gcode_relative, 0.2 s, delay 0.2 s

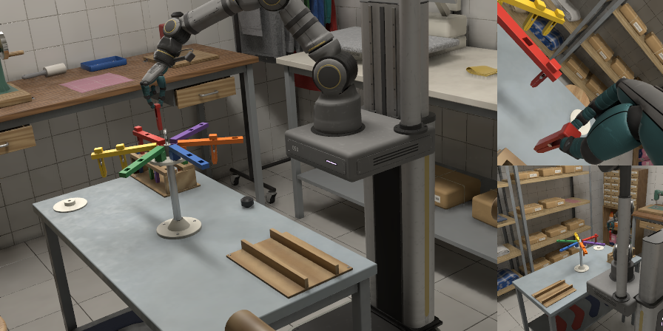R 444 -336 279, 0 2 -100, 100 2 0, 5, tips 13 27 104, 13 50 106, 6 38 53. Base. Camera 1199 1418 775, -48 -81 -35, -84 54 -9

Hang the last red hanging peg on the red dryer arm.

G91 G1 X25.4 Y33.6 Z22.5 A0.5 B-0.4 C0.0 S0.0
